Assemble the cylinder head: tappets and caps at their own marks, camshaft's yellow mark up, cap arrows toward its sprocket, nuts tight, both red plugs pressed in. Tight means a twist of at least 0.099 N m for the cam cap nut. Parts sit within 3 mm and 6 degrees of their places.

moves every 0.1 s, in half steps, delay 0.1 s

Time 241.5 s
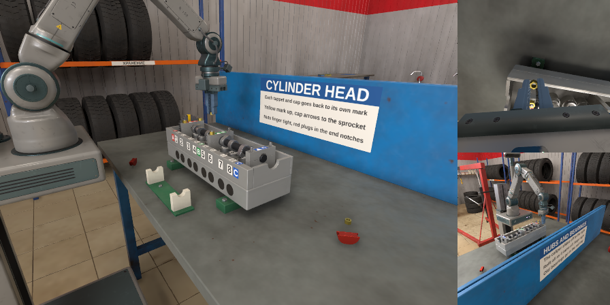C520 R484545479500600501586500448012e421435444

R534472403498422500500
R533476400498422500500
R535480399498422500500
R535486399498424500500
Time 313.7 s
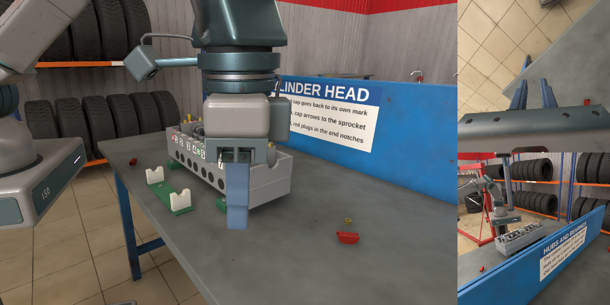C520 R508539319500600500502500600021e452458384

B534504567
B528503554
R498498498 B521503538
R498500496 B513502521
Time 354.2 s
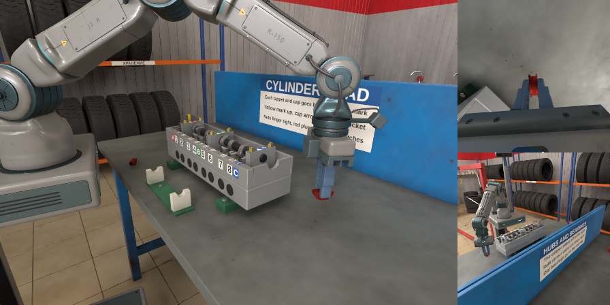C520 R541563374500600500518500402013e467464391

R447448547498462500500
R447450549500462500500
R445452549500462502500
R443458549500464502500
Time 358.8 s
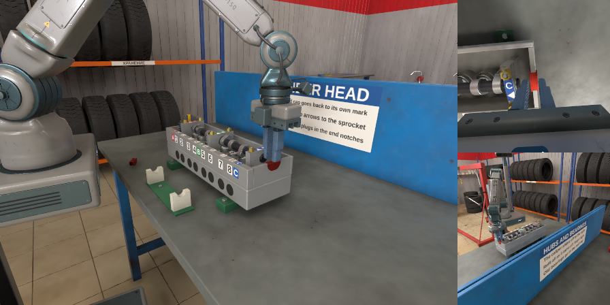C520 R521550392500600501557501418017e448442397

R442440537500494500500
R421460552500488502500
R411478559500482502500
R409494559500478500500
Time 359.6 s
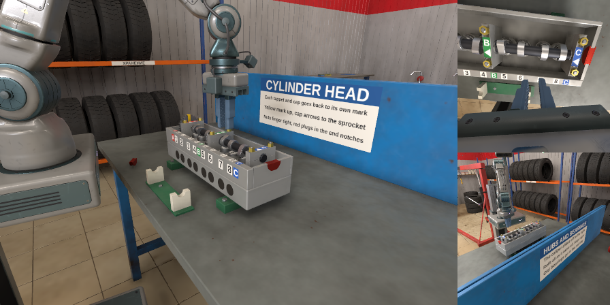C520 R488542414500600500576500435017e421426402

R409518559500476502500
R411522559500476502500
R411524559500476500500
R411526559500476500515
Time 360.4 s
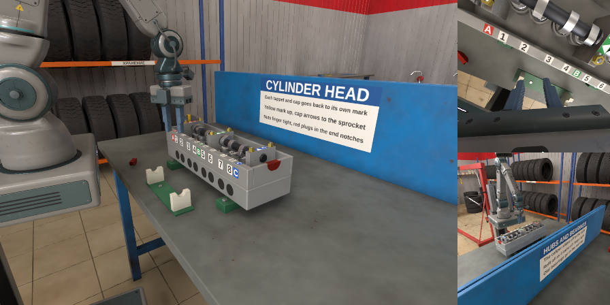C520 R453552437500600500593500464032e408423407

R413536558500478500500
R413538558502476500500
R413540558502476500500
R417544556500476502500
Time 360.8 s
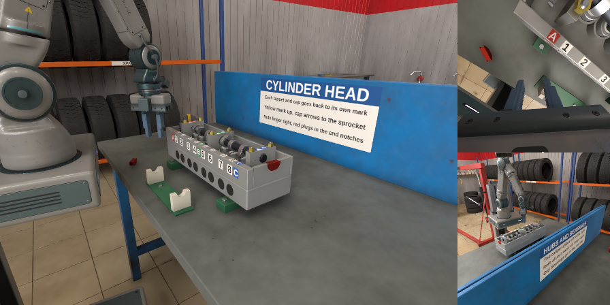C520 R435559449500600500598499480032e408424415

R417548556500476502500
R421552552502480500500
R428556546502484500500
R444554537500490500500
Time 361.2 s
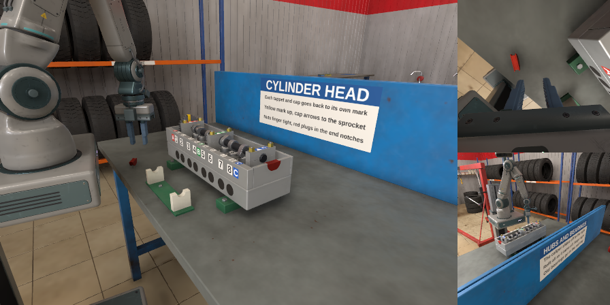C520 R418570460501600500600499496032e408430431

R467546524500494500500
R486530509
R496512502
hold
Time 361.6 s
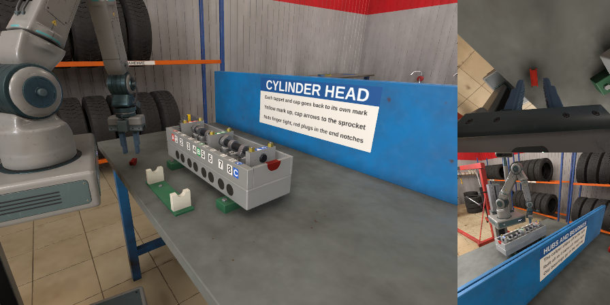C520 R412578464501600499600499500032e407434441

hold
R502516498502500502500
R502534496
R502540496
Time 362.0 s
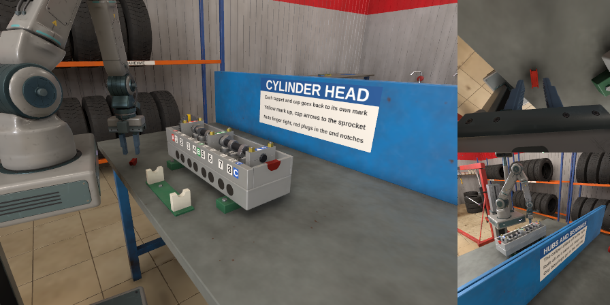C520 R412580464500600500600500500032e408436444

R500534500
R500520500
hold
R500500500
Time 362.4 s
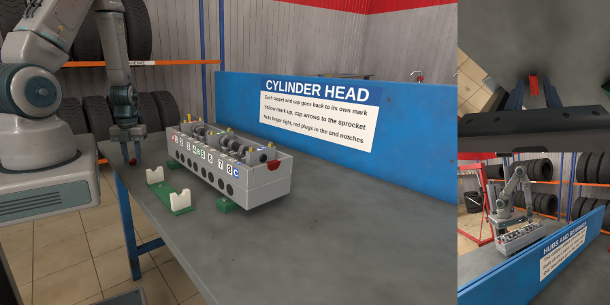C520 R412586464500600500600500500032e409440449

R500500500500500500468
R500500500
hold
hold
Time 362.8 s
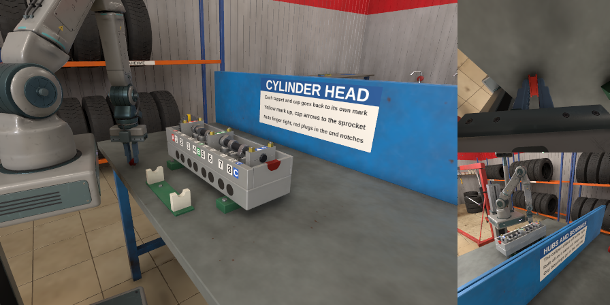C520 R412586463500600500600500500013e409440449

hold
hold
R500484500
R500464500
R504436500500504500500
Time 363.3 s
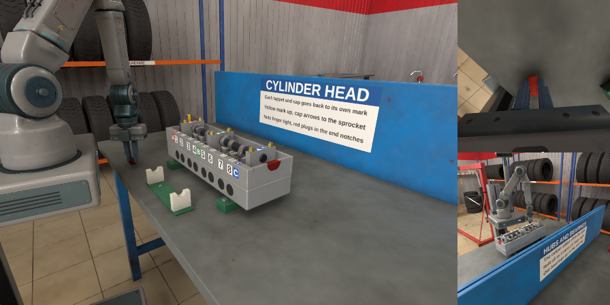C520 R412583464500600500600500500013e409437445

R510420503500512500500
R520416507500522500500
R526422509500530502500
R533430516500536502500
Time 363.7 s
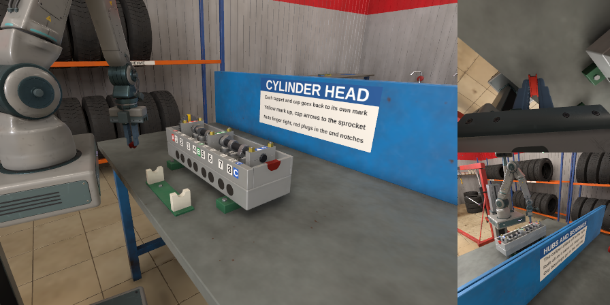C520 R415566465500600501599500485013e406428428

R541438518500536500500
R549446523500536500500
R555452523500536500500
R561460525500538500500
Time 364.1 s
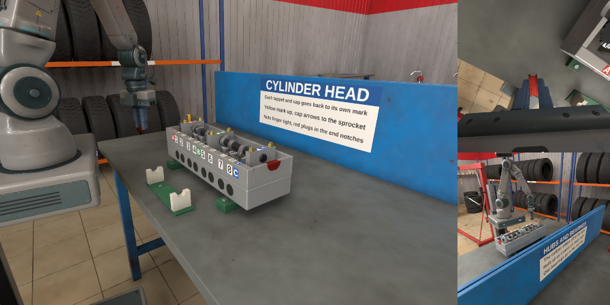C520 R427553470500600501590501457013e405425420

R565468527502536500500
R567476529502536500500
R569480530500536500500
R569486530500536500500e521512529
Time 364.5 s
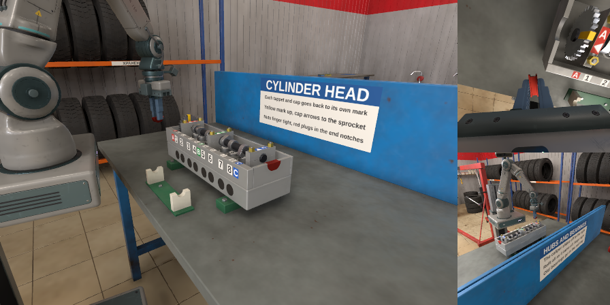C520 R439549475500600501578501437013e408426422

R570492532500536500500
R568498532502534500500
R567504529502532500500
R553510523502520500500
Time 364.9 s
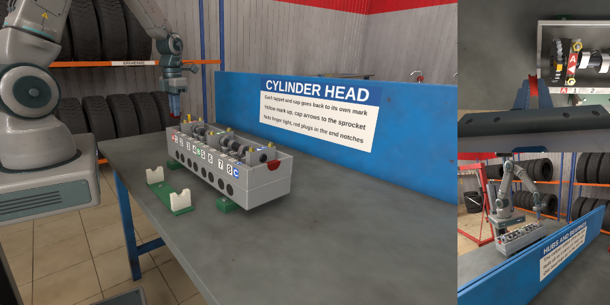C520 R453548482499600502560502420013e414430428

R535512516500510500500
R518508507
hold
hold
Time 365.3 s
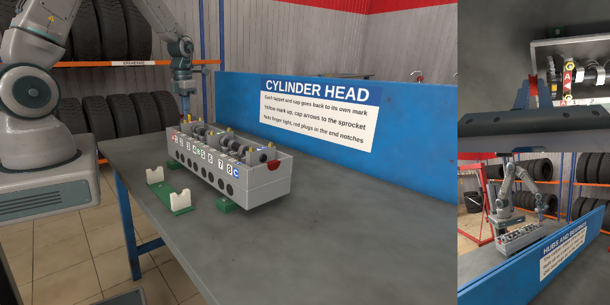C520 R458550484499600502556502417013e417432431

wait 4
R500506498498498500500
R500514496496498500500
R500518496
R500518498
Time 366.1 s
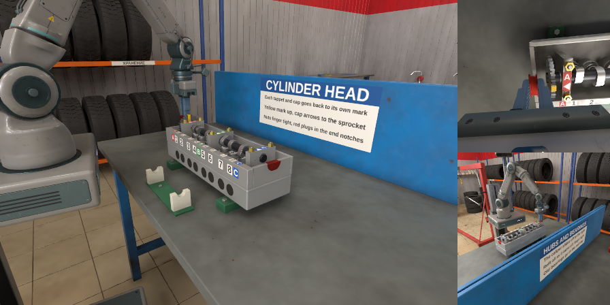C520 R458552483500600500557500418013e418433433

R498518500
R500520500
R500520500
R500518500
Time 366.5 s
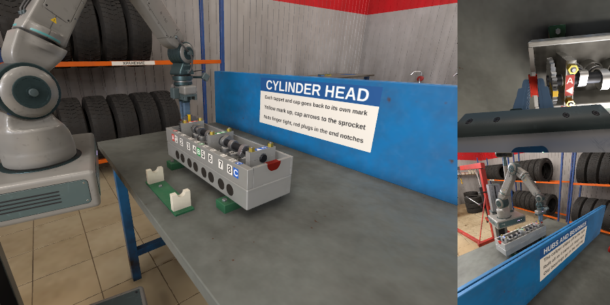C520 R458556483500600500557500418013e419435435

R500518500
R500516500
R500510500
hold
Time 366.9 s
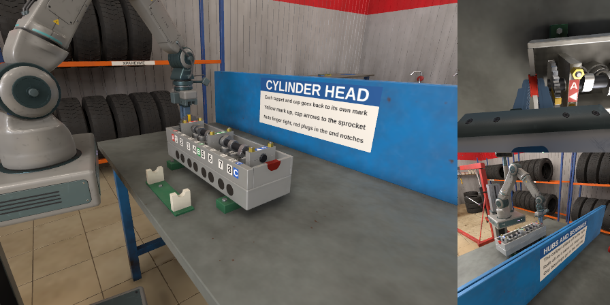C520 R458559483500600500557500418013e420436436

R500502500
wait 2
R500508500
R500514500
R500520500
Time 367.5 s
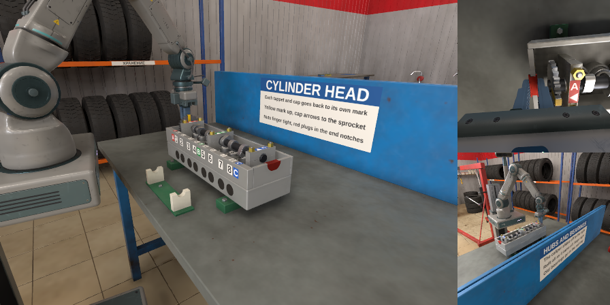C520 R458559483500600500557500418013e420436436

R500526500
R500526500
hold
hold
R500512500
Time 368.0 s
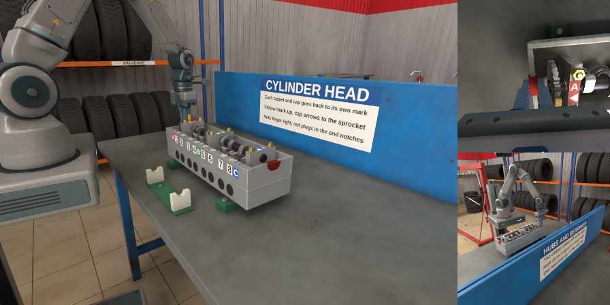C520 R458559483500600500557500418013e421436436

R500500500
R500496500
hold
hold
R500496500500500502510
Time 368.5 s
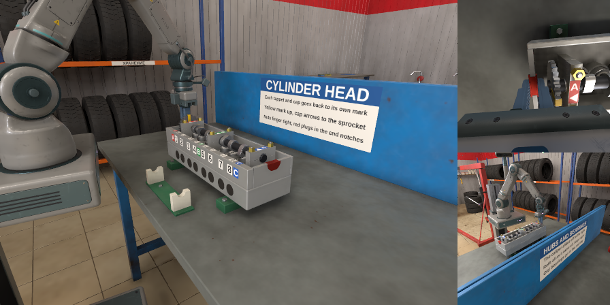C520 R458559483500600500557500418013e420436436

R500496500500500502504
R500496500
R498486500
R498468498
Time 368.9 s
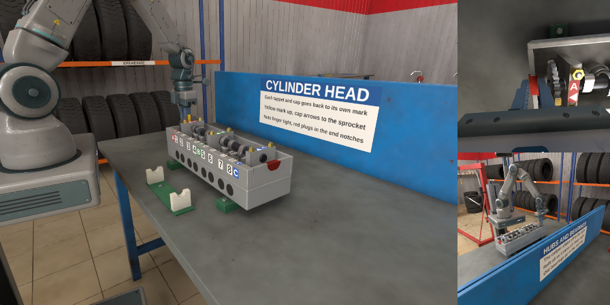C520 R458558483499600500557500418017e420435435

R500444494
R505424490
R511412481
R516410469500500498540
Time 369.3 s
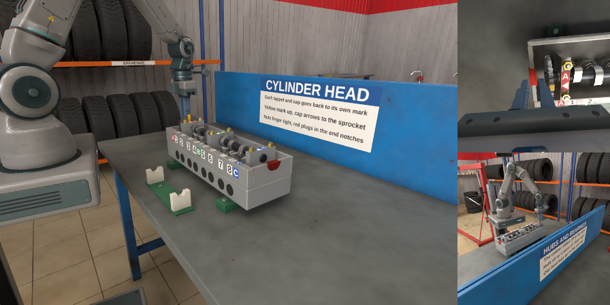C520 R458546482499600500557501418017e415430428

R520416461500500498540
R520426459498500498540
R518448465498500500520
R513468477
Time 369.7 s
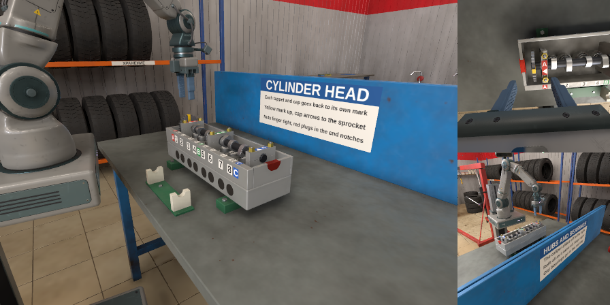C520 R462529474501600500557500418070e409425418

R507486488
hold
hold
hold
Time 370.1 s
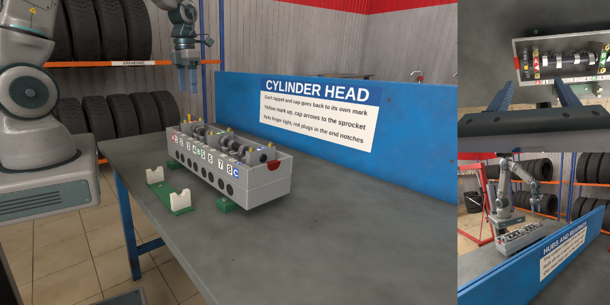C520 R463526472500600500557500418070e409425417

hold
hold
hold
hold
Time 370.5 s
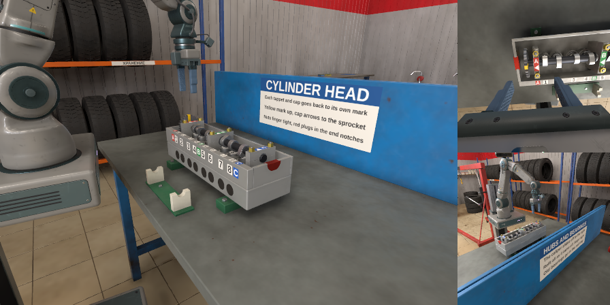C520 R463526472500600500557500418070e409425417

hold
hold
hold
hold
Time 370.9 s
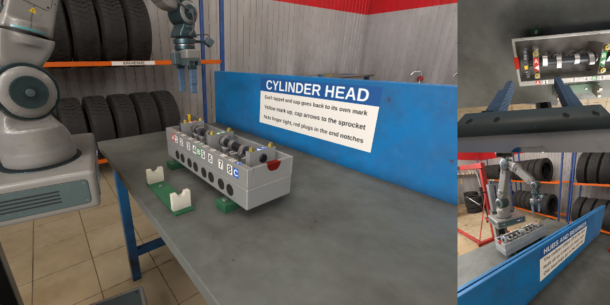C520 R463526472500600500557500418070e409425417

done
